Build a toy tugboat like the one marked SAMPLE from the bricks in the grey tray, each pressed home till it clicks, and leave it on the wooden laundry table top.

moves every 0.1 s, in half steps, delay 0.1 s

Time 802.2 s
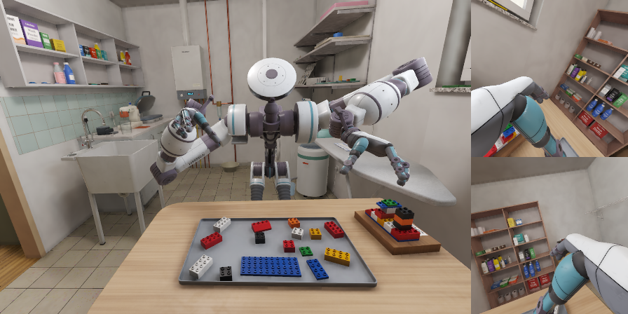C517 R469536432550554433444461427119t521486652i530630654m506630655e396605535 L595565400457558430415502553119t521513652i530370654m506370654e689497502

hold
R500496500e491486509 L500496500
R501484502e478458521 L500484500e494476505
R500470503e471432531 L500470500e490456507
R500458503e472420533 L500456503e489442508
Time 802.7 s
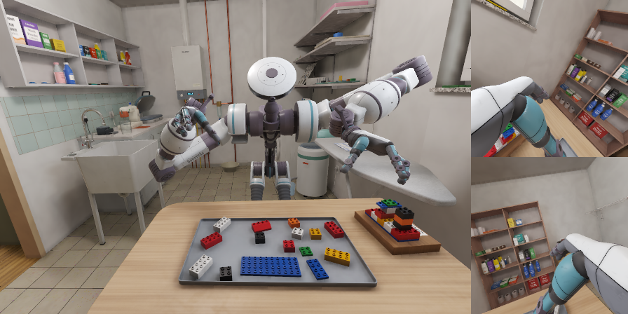C517 R469534431550554433444461427119t521486652i530630654m506630655e394601536 L595563400457557430416502554119t521513652i530370654m506370654e689495502

R500448503e476416528 L500448503e490436510
R501440502e480414520 L501440502e489434513
R500444500e485422516 L500444500500500500500e491438511
R500448500e489432515 L500448500e491442509
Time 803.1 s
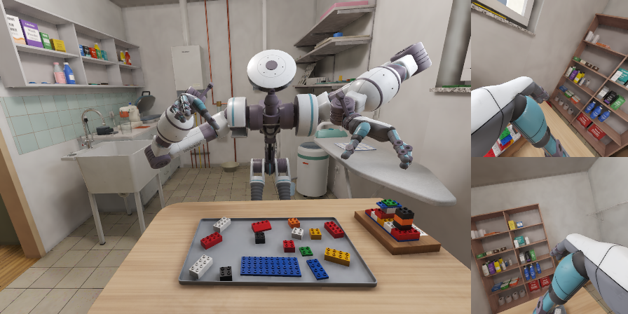C517 R469522432550554433444461427119t521486652i530630654m506630655e389583541 L595551401457557430415502553119t521513652i530370654m506370654e687482505

R500450500498500501500e492436513 L500450500e491444509
R500452500e494440512 L500452500e493446507
R500456500e494444512 L500454500e492448506
R500456500e497446512 L500456500e492448506
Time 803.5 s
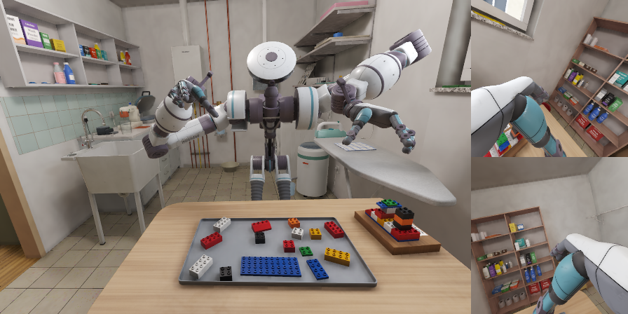C517 R469512432550554432444460427119t521486652i530630654m506630655e387569544 L595540401457557430416502554119t521513652i530370654m506370654e686470507

R500456500e497444512 L500456500e491446504
R500454500e495442514 L500456500e491444504
R498454501e495442514 L500456500e491446504
R500458500e496444515 L500458500e491448504
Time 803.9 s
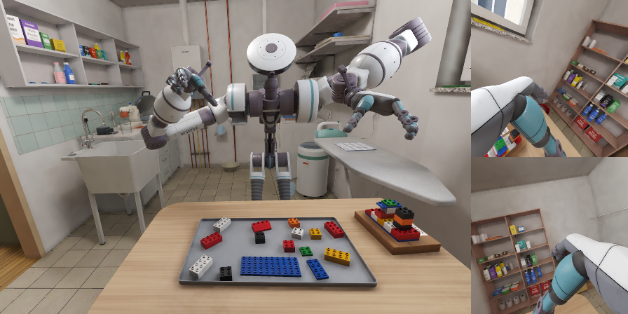C517 R469502432550554432444460427119t521486652i530630654m506630655e386557546 L595531401457557430416502554119t521513652i530370654m506370654e684459508

R499470498502500499500e497448520 L500468500e489450498
R498484497e496456522 L500484497e488458494
R499500496e497476517 L500500497
hold
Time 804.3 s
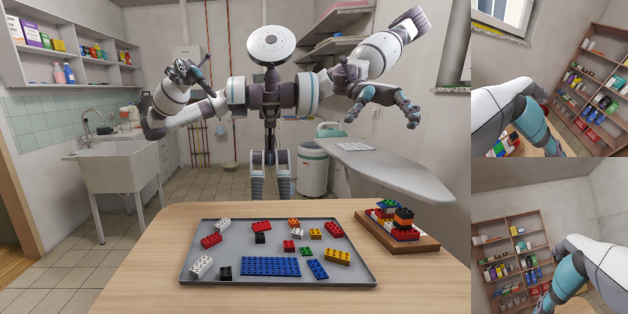C517 R469497432550554432444461427119t521486652i530630654m506630655e385546550 L595525400457557430416502554119t521513652i530370654m506370654e682449508

L500502500
R501494502500500500500 L500496500500500500500
hold
hold
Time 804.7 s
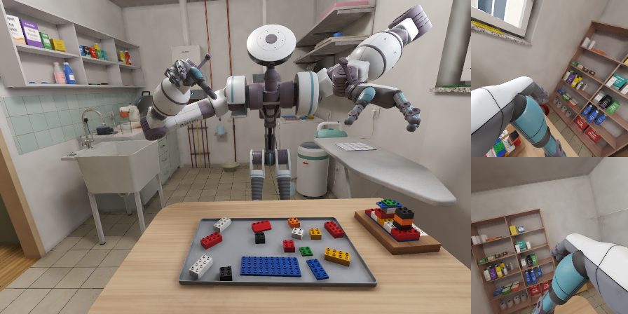C517 R469498431550554433444461427119t521486652i530630654m506630655e385546551 L595526400457558430416502554119t521513652i530370654m506370654e682448507

Li499500500m500508500
Li496500500m500532494
Li493500499m501561471
Li493500499m502562446
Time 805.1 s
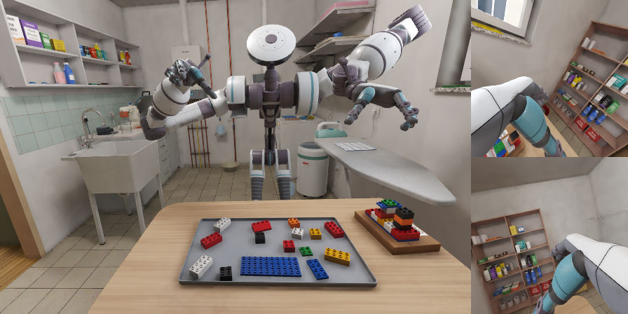C517 R469498432550554433444461427119t521486652i530630654m506630655e385546551 L595526400457557430416502554111t521514652i527371654m506394651e682448507

Lm502537453
hold
Lm501503491
Lm501501493
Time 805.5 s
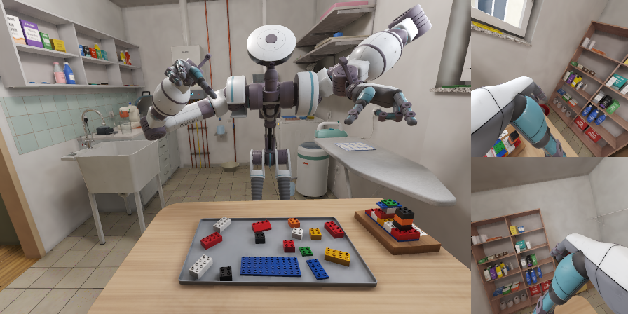C517 R469498432550554433444461427119t521486652i530630654m506630655e385546551 L595526400457557430416502554086t521514652i521371653m508445599e682448507

hold
hold
L504500499501498502500
L510500500502498503500
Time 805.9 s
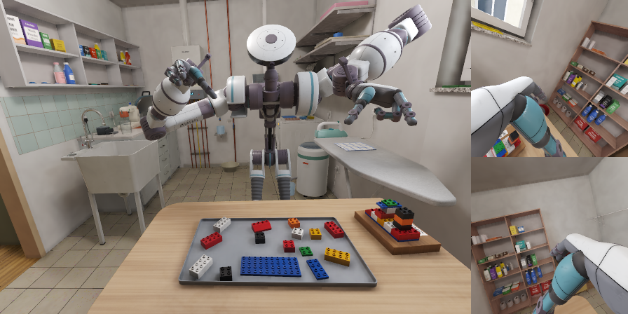C517 R469498432550554433444461427119t521486652i530630654m506630655e385546551 L595526400457557430416502553085t521514652i521371653m509446593e682448507

L516502501504496505500
L518504501505494506500e510502510
L523506501505492511500e509500513
L528508502507492512500e513502518
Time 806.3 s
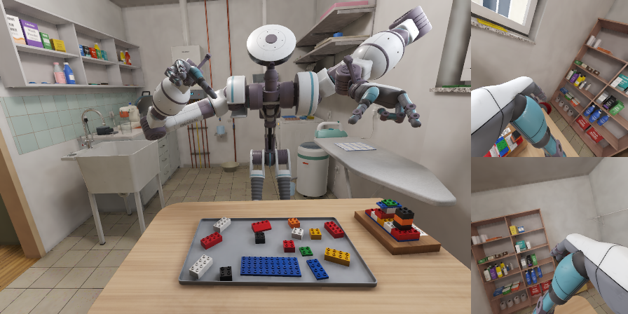C517 R469498432550554433444461427119t521486652i530630654m506630655e385546551 L598527400457558430414497551085t521514652i521371653m509446593e683449509

L532510504509490516500e518506521
L538510505510488517500e522506524
L541510505510486520500e523508525
L542510504511486522500e524508530
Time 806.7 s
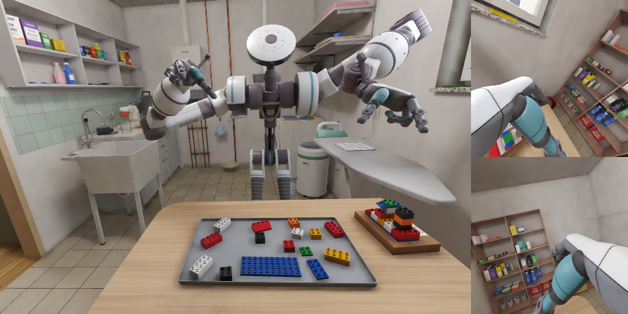C517 R469497432550554433444461427119t521486652i530630654m506630655e385546551 L606529401456557431411483543085t521514652i521371653m509446593e687450513

L545516507513484525500e525512531
L543514508512482531500e529514533
L544514510512482533500e531516536
L545516511513480535500e531520536
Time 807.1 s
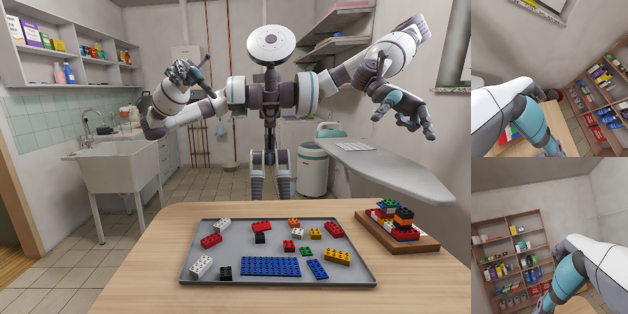C517 R469498432550554433444461427119t521486652i530630654m506630655e385546551 L615532402453553430412462530085t521514652i521371653m509446593e693453519

L544518513515478538500e533524538
L541518512513478542500e534526540
L538516512513478545500e535532541
L535516514514476549500e533534542
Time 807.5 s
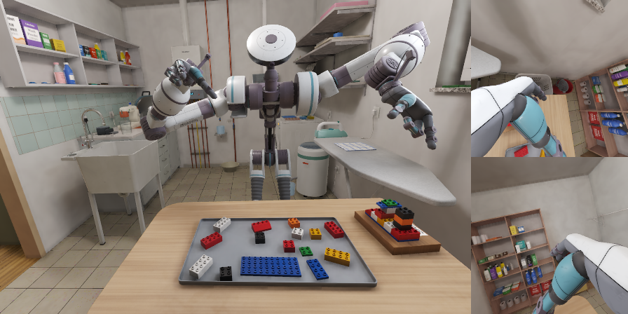C517 R469498432550554433444461427119t521486652i530630654m506630655e385546551 L624535405449546427424436512085t521514652i521371653m509446593e700458527

L532516514514476554500e532538541
L527512510513474555500e534542540
L523510508512474558500e533548538
L521510505513474562500e531556536
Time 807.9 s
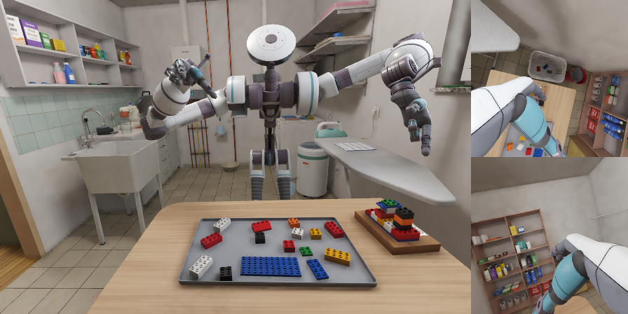C517 R469497432550554433444461427119t521486652i530630654m506630655e385545551 L630537407448532421455411493085t521514652i521371653m509446593e707467536

L517506500513472565500e531558536
L513504498512472568500e528566529
L511500495512472571500e527572527
L510498490511472573500e525578524
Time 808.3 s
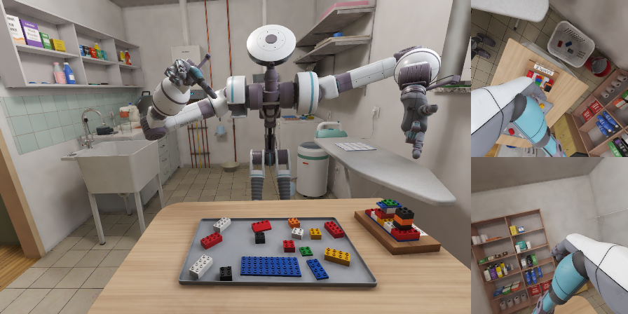C517 R469497432550554433444461427119t521486652i530630654m506630655e385546551 L634538407454516413504402480085t521514652i521371653m509446593e714479543

L509498486512470575500e521580519
L508496480514470577500e518582514
L508496474515470578500e515586511
L509498469515470578500
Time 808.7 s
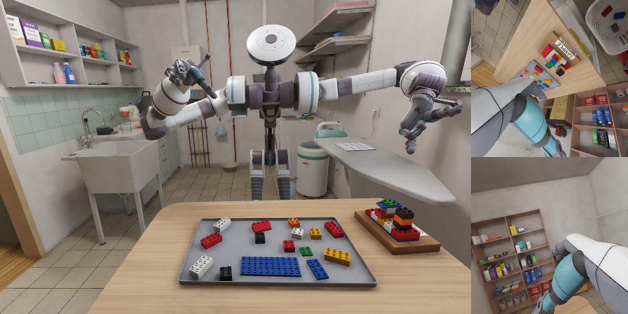C517 R469498432550554433444461427119t521486652i530630654m506630655e385546551 L637536403470504405559422479085t521514652i521371653m509446593e718494547

L506498464516470580500
L506506461517470581500
L503510456520472582500e495594479
L499516451523472582500e491592474
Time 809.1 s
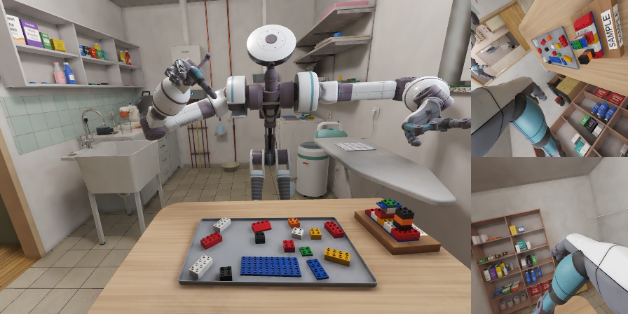C517 R469498432550554433444461427119t521486652i530630654m506630655e385546551 L640537395491505401595471490085t521514652i521371653m509446593e720512547

L491522447526474580500e485588462
L486534446530476579500e481586460
L477536445532478578500
L469546444534478574500
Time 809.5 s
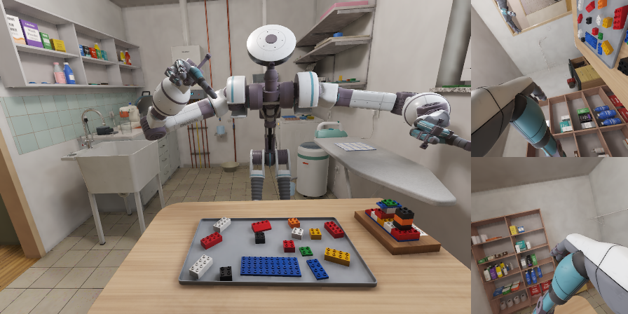C517 R469497432550554433444461427119t521486652i530630654m506630655e385546550 L639543385501524403595530509085t521514652i521371653m509446593e717530540

L459552443535478569500e465572441
L452556444536480563500e459566433
L444562444537482555500e456558433
L439566443537482547500
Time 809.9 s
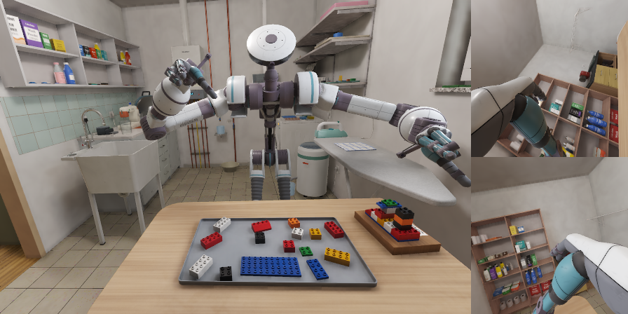C517 R469498432550554433444461427119t521486652i530630654m506630655e385546551 L630555373498549413568565535085t521514652i521371653m509446593e710544527

L431564446538482542500
L421568453539484536500
L411562459541486532500e445520421
L401560466541488529500e443510418
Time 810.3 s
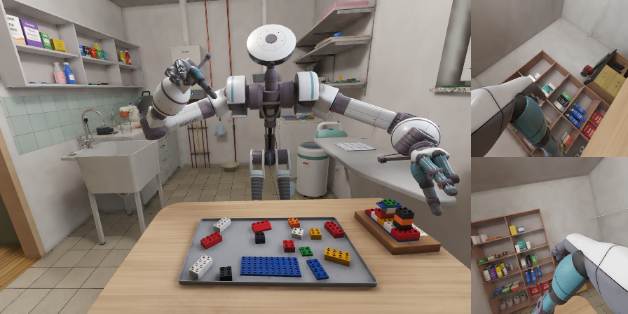C517 R469498432550554433444461427119t521486652i530630654m506630655e385545551 L615570363489570429541568561085t521514652i521371653m509446593e699554512

L396554472540490525500e440502418
L390552481540490521500e437498420
L387544488540492518500e434488419
L386540496541492512500e431484422
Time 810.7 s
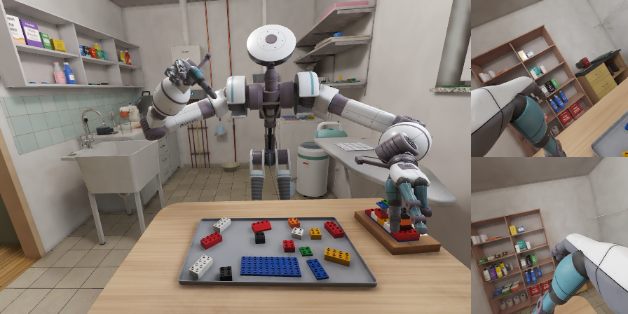C517 R469498431550554433444461427119t521486652i530630654m506630655e385546550 L592583358480585451524553581085t521514652i521371653m509446593e686555495

L388534502540494508500e430474425
L390528508538494505500e430466427
L398522512536494501500e429462430
L410518516534492495500e431456436
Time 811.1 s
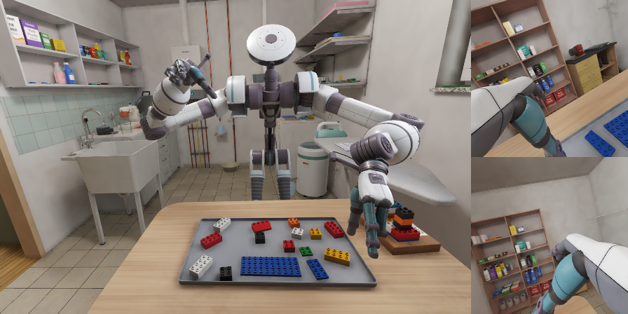C517 R469498432550554433444461427119t521486652i530630654m506630655e385545551 L571590360476593473518532593085t521514652i521371653m509446593e672550479

L425512515530492490500e434450439
L441506511524492485500e436444445
L458506506520492480500e438444451
L470496500516490478500e439438457
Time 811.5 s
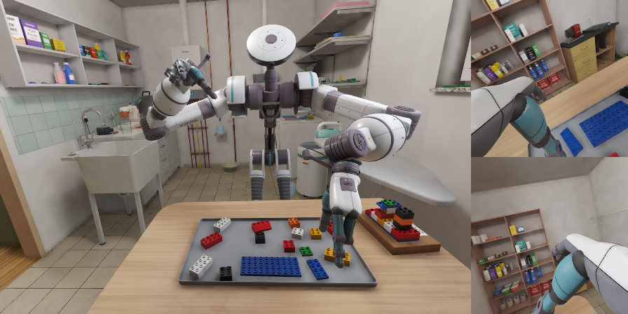C517 R469498432550554433444461427119t521486652i530630654m506630655e385546550 L554594364484598494512508599085t521514652i521371653m509446593e658540466

L480492500512488476500e442438461
L488486497508488474500e443438465
L494482495507488475500e446438470
L500476493507486475500e448436476
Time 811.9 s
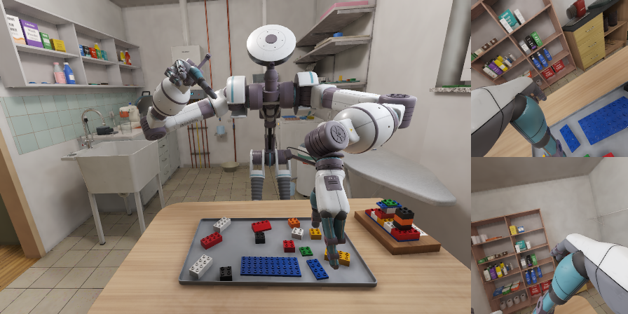C517 R469498432550554433444461427119t521486652i530630654m506630655e385546550 L551592364501600502505498600085t521514652i521371653m509446593e646528458

L506476495507484475500e448438479
L510476497507480475500e444438481
L514486499507474475500e441442484
L518498504509466479500e438446486
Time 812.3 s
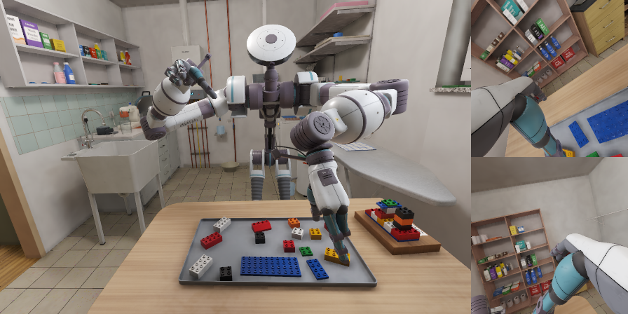C517 R469498432550554433444461427119t521486652i530630654m506630655e385546551 L553587363517598508491494599085t521514652i521371653m509446593e635515454

L523512511511460482500e436458487
L527520513512456486500e437468489
L527524517512454486500e440476492
L526518518509454489500e443480492
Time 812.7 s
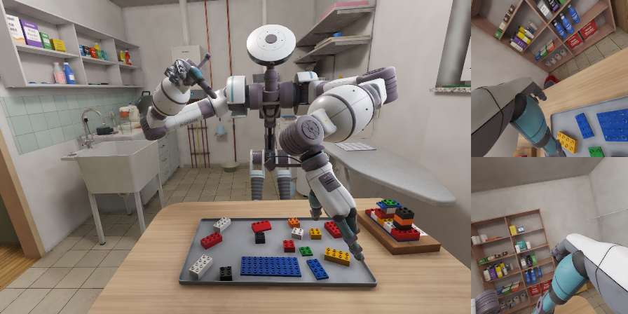C517 R469498432550554433444461427119t521486652i530630654m506630655e385546551 L558589366524595522461489592085t521514652i521371653m509446593e622506451

L522512516506458488500e446484494
L521504515503460488500e450484496
L519502513503464488500e453488497
L517496510502466489500e457488499
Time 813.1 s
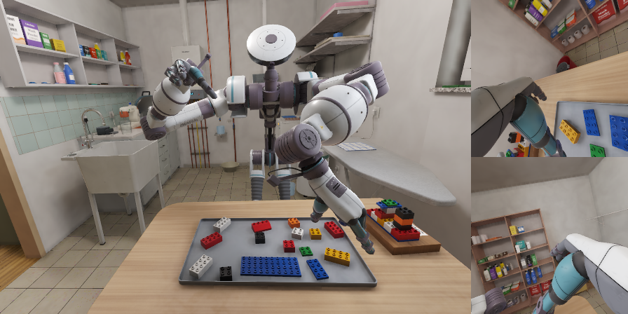C517 R469498432550554433444461427119t521486652i530630654m506630655e385546551 L563591370523592532435490575085t521514652i521371653m509446593e612502450

L514492509499470488500e460488499
L513492508499474488500e467490502
L510492507499476491500e468490501
L507490507499478491500e474494502
